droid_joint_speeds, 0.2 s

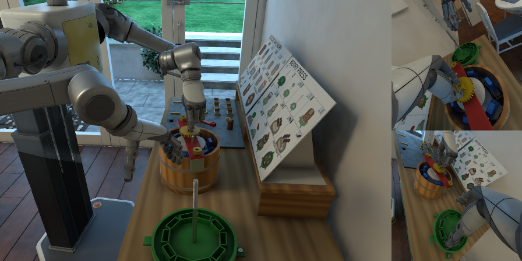R joints -11 90 12 131 98 -55 -11, 461 -409 1056, 0 0 -100, 68 73 0, 104, tips 9 -10 133, 25 112 135, 6 113 135, -11 113 131. L joints 61 25 -61 119 51 -74 29, 514 -120 1009, 1 0 -100, -37 93 0, 7, tips 16 -32 134, 18 -62 135, 7 -49 67, -11 -46 60. Torso joints 773. Base. Camera 637 -931 1463, -11 86 -50, 99 14 2

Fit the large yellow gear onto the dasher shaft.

[0.00, 0.00, 0.00, 0.00, 0.00, 0.00, 0.00, 0.00, 0.000, 0.000, 0.000, 0.000, 0.000, 0.000, 0.000, 0.000, 0.000, 0.000, 0.000, 0.000, -0.03, -0.01, -0.03, -0.02, -0.04, 0.03, -0.01, 1.00, 0.005, -0.006, -0.001, -0.005, -0.008, 0.001, 0.000, 0.000, 0.000, 0.000, 0.000, 0.000, 0.000, 0.000, 0.000, 0.00]
